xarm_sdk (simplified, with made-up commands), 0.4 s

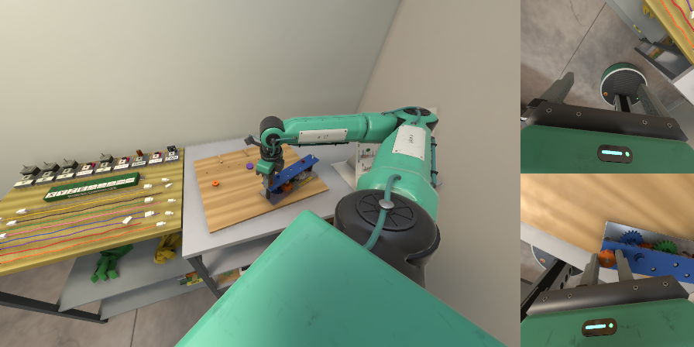R 396 -397 113, 1 0 -100, 27 -96 0, 28. L 534 300 266, 0 0 -100, 0 -100 0, 110. Base. Head -46 44. Camera 112 -59 582, 50 -52 -70, -72 -70 0
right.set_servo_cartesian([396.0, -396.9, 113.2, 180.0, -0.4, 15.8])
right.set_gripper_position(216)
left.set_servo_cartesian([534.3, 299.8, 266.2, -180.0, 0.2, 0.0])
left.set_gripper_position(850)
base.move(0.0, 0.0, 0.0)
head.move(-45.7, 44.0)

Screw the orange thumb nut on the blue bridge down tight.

right.set_servo_cartesian([394.4, -397.5, 113.3, 180.1, 0.0, -34.7])
right.set_gripper_position(0)
left.set_servo_cartesian([534.3, 299.4, 266.7, -180.0, 0.1, 0.0])
base.move(-0.1, 0.0, 0.0)
